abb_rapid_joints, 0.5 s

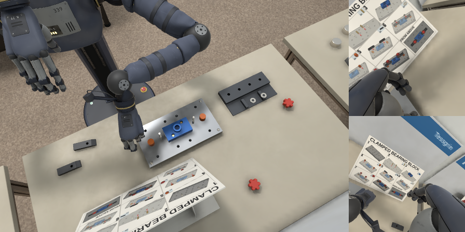R joints 131 10 -84 94 -85 97 -96, 437 54 403, 0 0 -100, 100 0 0, 96, tips 15 -12 123, 21 106 124, 4 106 125, -13 107 122, -28 104 102. L joints 66 45 -71 118 43 -80 62, 531 139 76, 1 -1 -100, -99 12 -1, 39, tips 15 -20 124, 23 -74 125, 6 -74 126, -10 -40 62, -21 -39 56. Torso joints 680. Base. Camera 826 253 825, -41 6 -91, 26 96 -5
T_ROB_R: MoveAbsJ [131.1,10.4,-83.6,94.2,-85.4,96.8,-95.7], vmax, fine, tool0;
T_ROB_R: g_MoveTo 96.0;
T_ROB_R: Set_thumb [14.9,-11.9,123.1];
T_ROB_R: Set_index [21.1,105.6,124.2];
T_ROB_R: Set_middle [3.9,106.2,125.3];
T_ROB_R: Set_ring [-12.6,106.7,121.6];
T_ROB_R: Set_little [-28.2,104.4,102.2];
T_ROB_L: MoveAbsJ [66.1,45.3,-70.9,117.9,43.0,-80.5,62.3], vmax, fine, tool0;
T_ROB_L: g_MoveTo 39.0;
T_ROB_L: Set_thumb [14.9,-20.1,124.0];
T_ROB_L: Set_index [23.5,-73.8,125.0];
T_ROB_L: Set_middle [5.5,-74.4,125.6];
T_ROB_L: Set_ring [-9.9,-40.2,61.5];
T_ROB_L: Set_little [-21.4,-39.0,56.2];
Set_torso [679.7];
Set_base [0.0,0.0,0.0];

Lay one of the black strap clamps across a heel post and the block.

T_ROB_R: MoveAbsJ [131.0,10.5,-83.6,94.5,-85.5,96.7,-95.6], vmax, fine, tool0;
T_ROB_L: MoveAbsJ [66.4,23.7,-76.8,114.8,34.6,-95.6,77.9], vmax, fine, tool0;
T_ROB_L: g_MoveTo 39.4;
T_ROB_L: Set_thumb [15.1,-19.8,124.0];
T_ROB_L: Set_index [23.4,-73.9,125.0];
T_ROB_L: Set_middle [6.5,-74.2,124.6];
T_ROB_L: Set_ring [-9.9,-40.1,65.0];
T_ROB_L: Set_little [-21.2,-38.8,59.5];
Set_torso [680.8];
